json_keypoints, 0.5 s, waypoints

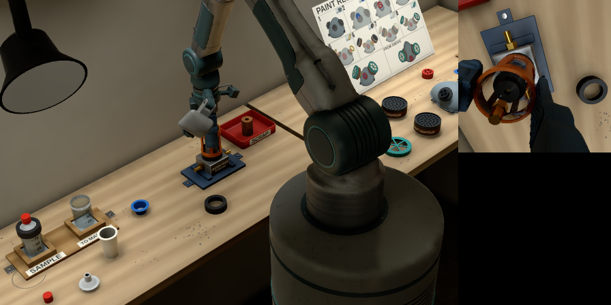R 560 -78 116, -1 -1 -100, -84 55 0, 58. Base. Camera -734 884 1279, 63 -49 -60, -65 -76 -6
{"arm": {"points": [561.7, -76.3, 236.1, 593.0, -99.4, 116.1, 527.7, -56.6, 116.2]}, "base": [0.0, 0.0, 0.000]}

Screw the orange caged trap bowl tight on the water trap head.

{"arm": {"points": [584.6, -65.1, 235.5, 583.8, -97.8, 115.5, 587.6, -32.3, 115.6]}}
